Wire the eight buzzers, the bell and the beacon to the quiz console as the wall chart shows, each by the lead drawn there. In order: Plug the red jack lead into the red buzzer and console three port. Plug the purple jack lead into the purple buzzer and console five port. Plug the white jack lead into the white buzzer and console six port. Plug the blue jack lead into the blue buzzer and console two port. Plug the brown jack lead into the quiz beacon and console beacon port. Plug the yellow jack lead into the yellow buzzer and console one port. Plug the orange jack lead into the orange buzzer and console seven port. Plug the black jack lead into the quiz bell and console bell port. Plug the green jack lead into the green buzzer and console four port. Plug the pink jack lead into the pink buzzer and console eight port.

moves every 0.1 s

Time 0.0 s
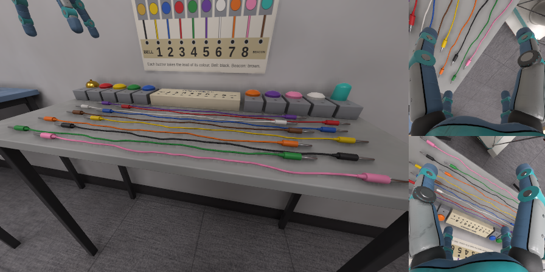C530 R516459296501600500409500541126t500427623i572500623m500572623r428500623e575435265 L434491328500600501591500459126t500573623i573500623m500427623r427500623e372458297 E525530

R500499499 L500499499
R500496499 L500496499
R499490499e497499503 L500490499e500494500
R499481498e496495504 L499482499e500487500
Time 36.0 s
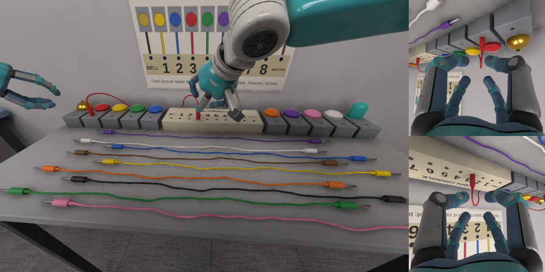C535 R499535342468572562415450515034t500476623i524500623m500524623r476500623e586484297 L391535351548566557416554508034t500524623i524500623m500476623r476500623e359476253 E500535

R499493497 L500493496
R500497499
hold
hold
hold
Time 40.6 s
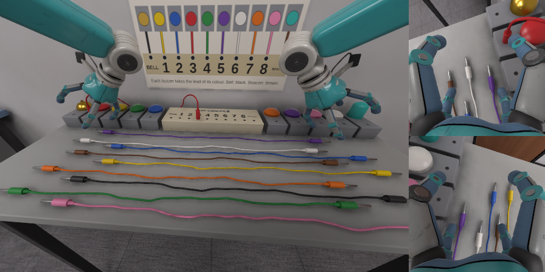C535 R588546337573568493459535416110t500439623i562500624m500562623r438500624e592470297 L415546351427568506475465590110t500562623i561500623m500438623r439500623e415472298 E500535

R500517498 L497517499500505500500
R500519498 L498519499e505512501
R500517499 L500517500e507511500
R500513499 L500513499
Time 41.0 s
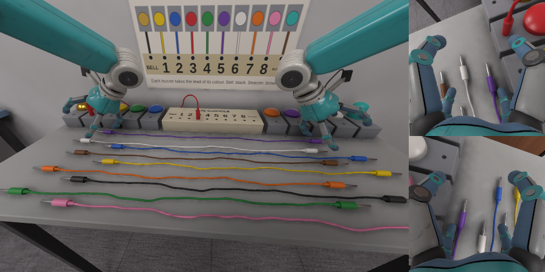C535 R589555337573568493460535416110t500439623i562500624m500562623r438500624e590475297 L414554351427568508478465591110t500562623i561500623m500438623r439500623e416477298 E500535

R500508499 L500508498
R499503497 L500503497
R500500494 L499500494
R500498491 L499498491
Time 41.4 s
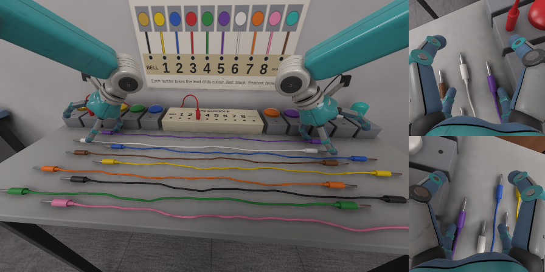C535 R589557335573568494460535416110t500439623i562500624m500562623r438500624e590477297 L414556349427568509478465591110t500562623i561500623m500438623r439500623e416478298 E500535

R499498490 L499498490
R499498492 L499498492
R499497494 L499497494
R500491497 L500491497
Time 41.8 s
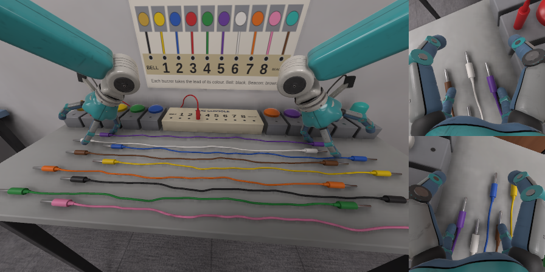C535 R588556332573568494460535416110t500439623i562500624m500562623r438500624e592476296 L414556346427568509478465591110t500562623i561500623m500438623r439500623e414477297 E500535

R500485499 L501485499
R500484500 L501484500
R500487500 L500487500
R500492500 L499492500
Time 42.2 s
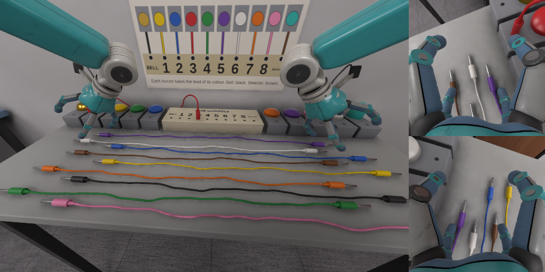C535 R588550333573568494460535416110t500439623i562500624m500562623r438500624e594472296 L414550347427568509478465591110t500562623i561500623m500438623r439500623e412473297 E500535

L500496500
R500498499
hold
Rt500504500i497500500m500496500r503500500 Lt500495500i497500500m500503500r504500500
R500499500501501501500t500512500i489500500m500488500r511500500 L501499500501500499500t500487500i489500500m500511500r511500500
R499501501502501502500m500488500 L501501501502499498500m500511500r511500500
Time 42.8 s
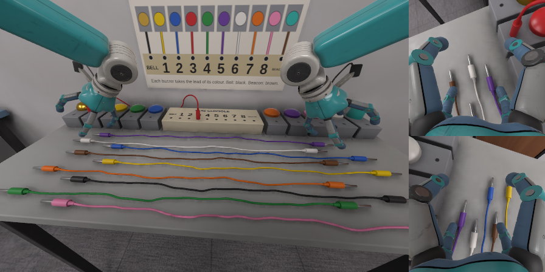C535 R588550333572569494459536416096t500446624i556500624m500555623r444500624e594472296 L414550347428569509477464591096t500554624i555500624m500444624r445500623e412473297 E500535

R498502502503502503500i489500500m500488500r511500500 L502502501502498496500i489500500m500511500r511500500
R497503503504503504500t500504500i489500500m500488500r511500500 L503503502503497495500t500496500i489500500m500511500r511500500
R497503503504503505500t500503500i489500500m500488500r511500500 L503503502504496495500t500497500i489500500m500511500r512500500
R498503503504503505500t500505500i489500500m500488500r511500500e503500499 L504503502503497495500t500495500i488500500m500511500r512500500
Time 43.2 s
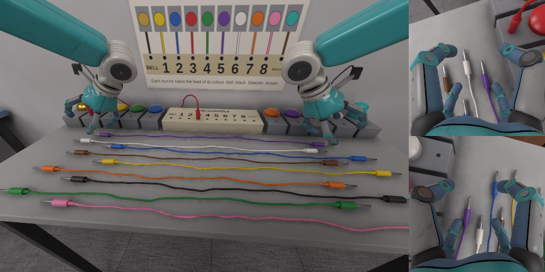C535 R587552335567574495453537420076t500452624i543500624m500542623r457500624e595473296 L415552348433573509471462588078t500548624i543500624m500457623r458500623e411474297 E500535

R498503503505503505500t500507500i488500500m500488500r512500500 L504503502503497494500t500493500i488500500m500512500r512500500
R498503503505503505500t500508500i488500500m500488500r512500500 L503503502504497494500t500492500i488500500m500512500r512500500
R497503503504503505500t500511500i487500500m500488500r513500500 L503503502504497494500t500489500i487500500m500513500r513500500
R497503503504503504500t500512500i488500500m500495500r512500500 L504503502503497494500t500488500i494500500m500511500r506500500
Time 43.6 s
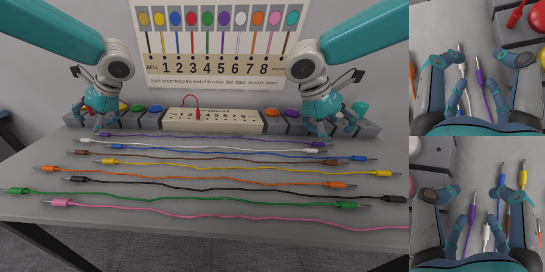C535 R585554336562579497447538424052t500463624i530500624m500528623r470500624e596473295 L417554349439578510464461584053t500537624i529500624m500470624r472500624e410474297 E500535

R497503503505503504500t500513500i494500500m500495500r506500500 L504503502503497494500t500487500i494500500m500506500r506500500
R498503503505503505500t500505499i497500499m500497499r503500499 L503503502503497495500t500495499i497500499m500503499r503500499
R498502502504502504500t500508497i486500495m500484495r514500495 L503502501503498496500t500492497i484500495m500514495r515500495
R499501501502502503500t500504500i498500500m500498500r502500500 L502501501502498497500t500496500i498500500m500502500r502500500
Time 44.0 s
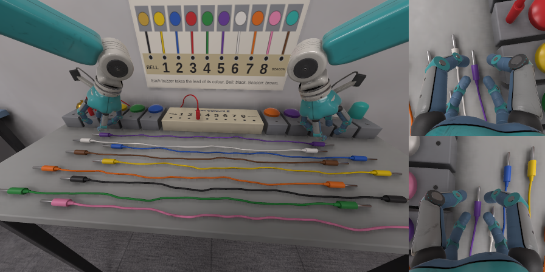C535 R584556338557582499442540429033t500473622i520500622m500520621r480500622e598473294 L419556351444582511458460581033t500526622i520500622m500480622r480500621e409475296 E500535

R499500500t500508498i490500496m500491497r510500496 L501500500501499498500t500492498i491500497m500510497r509500497
Rt500516494i481500490m500482491r519500490 Lt500484494i482500490m500519490r518500490
Rt500501500i501500500m500500501r499500500 Lt500499500i501500500m500499500r499500500
Rt500496503i510500504m500509504r490500504 Lt500505503i509500504m500490504r491500504
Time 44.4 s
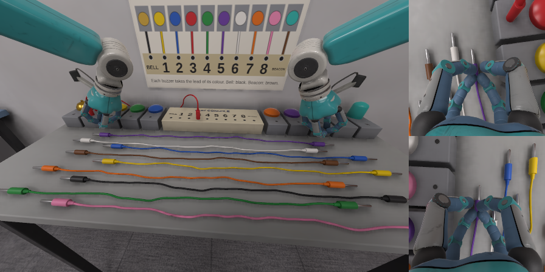C535 R584556338556583499441539430016t500482620i511500618m500512619r489500618e598474294 L419556351445583511457460581016t500517620i512500618m500489618r488500618e408476296 E500535

Li514500506m500485506
Lt500504502
R500499499 L500499499
R500503499501500500500 L500502499500498500500
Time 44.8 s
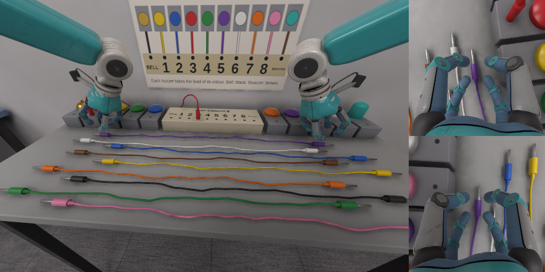C535 R584557338556583499441539430033t500477624i523500623m500523623r477500623e598474294 L419556351445583511457460581034t500524623i523500623m500477623r477500623e408476296 E500535

R500507499501501500500m500501500 L500506498500496500500r499500500
R500512498 L500511498500494500500
R499515498501502500500 L500515498500494500500e510512501
R499515498 L499515498500496500500e509510501
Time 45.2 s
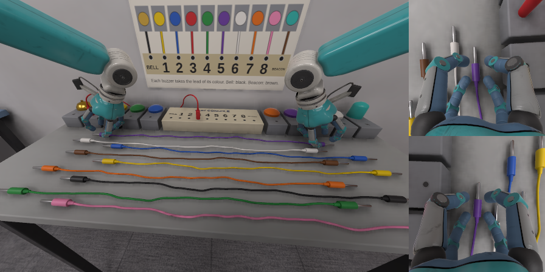C535 R584563337556583499439540431034t500477624i523500623m500524623r477500623e597477294 L419562350444583506450460577034t500524623i523500623m500476623r476500623e411480296 E500535

R500513499 L500512499
R500510498 L500508499500499500500
R500506499 L500505499
Rm500503501 L500505499
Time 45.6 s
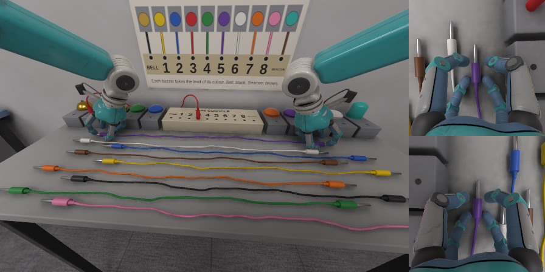C535 R584565338556583499439540432030t500477624i523500623m500520622r479500622e596480295 L419565351444583506449460576032t500524623i523500623m500479622r479500622e413482297 E500535

Rm500505502r496500502 Lr497500501
Rr495500502 Lm500496502r496500502
Rm500507503r494500503 Lr495500502
Rm500508503r493500503 Lm500495503r494500503
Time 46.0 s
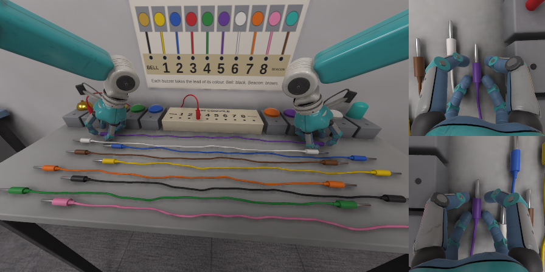C535 R584565338556583499439540432030t500477624i523500623m500520621r480500622e596480295 L419565351444583506449460576031t500524623i523500623m500479622r480500622e414482297 E500535

Rt500506499i495500500m500501502r500500502 Lt500494500i496500500m500500502r500500502
Rm500499502r501500502 Lm500502502r502500502
Rt500506500i495500500r502500502 Lt500494500i495500500m500503501r503500501
Rt500504500i495500500r498500501 Lt500494500i495500500m500503501r503500501
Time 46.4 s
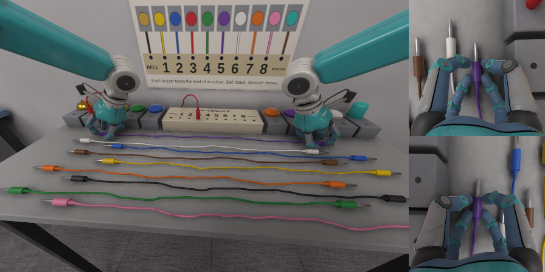C535 R584565338556583499439540432021t500483623i519500623m500517622r483500622e596480295 L419565350444583506449460576022t500518623i519500623m500483622r483500622e414482297 E500535

Rt500504500i495500500m500504501 Lt500494500i495500500m500497501r497500501
Rt500505500i495500500 Lt500494500i495500500
Rt500505500i495500500 Lt500494500i495500500
Rt500505500i495500500 L499503498500500500500t500494500i495500500r497500501
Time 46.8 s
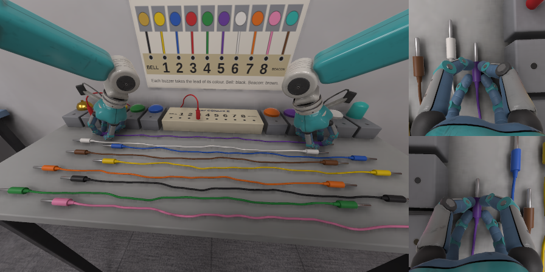C535 R584565338556583499439540432015t500488623i514500623m500517621r483500622e596480295 L419565350444583506449460576015t500511624i514500623m500483622r483500622e414482297 E500535

Rt500505500i495500500 Lt500494499i495500500
Rt500505500i494500500 Lt500499499i495500500
Rt500506497i490500495m500495498r506500498 Lt500497499i499500500m500499501r499500501
Rt500505496m500494498 Lt500492496i491500495m500507497r507500497
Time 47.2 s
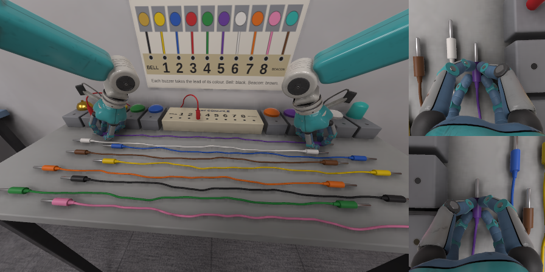C535 R584565338556583499439540432013t500491624i511500624m500517621r483500622e596480295 L419565350444583506449460576014t500509624i512500624m500482622r483500622e413482297 E500535

R501502499 L499502499
R500498499499500500500 L500498499
R499492500e499492501 L501491499
R498483500 L502483499m500507497
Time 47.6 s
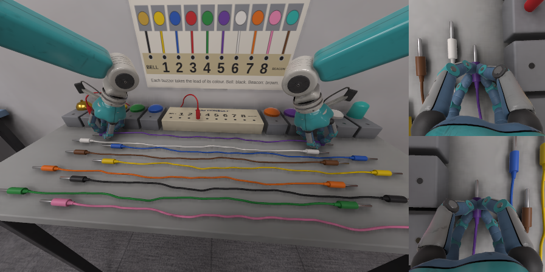C535 R583564338556583498439540431010t500493621i507500621m500517621r483500622e595479295 L419563350444583506449461576010t500506623i508500621m500483622r484500622e413481296 E500535

R497476499t500503498i494500496m500494497r507501497 L503477498t500494497i494500497m500508497r507500498
R496475499t500504498i493500496m500493497r508501497 L504476498t500494496i493500496m500509496r508500497
R496479500t500505498i492500495m500491496r509501496 L503479499t500493496i491500495m500511495r509500496
R498487500t500505497i491500494m500490495r510501495 L502487500t500492495i490500494m500512494r510499495
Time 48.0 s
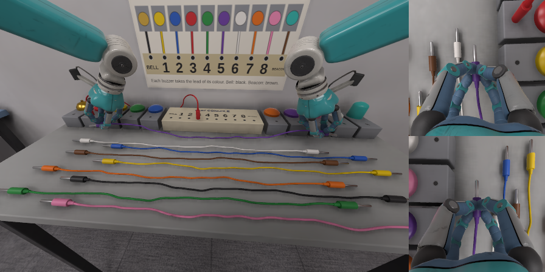C535 R582555338556583498439540431009t500494621i507500621m500516621r484500622e597473295 L420554350444583506449460576009t500505622i507500621m500483622r485500622e411475297 E500535

Rt500506497i490500494m500489495r511501495 Lt500492495i489500494m500513494r511499494
Rt500507496i489500493m500488494r512501494 Lt500491495i488500493m500514493r512499494
Rt500507496i488500493m500487494r513501493 Lt500490494i487500492m500515492r513499493
Rt500508495i487500491m500486493r514501492 Li486500491m500516491r514499492
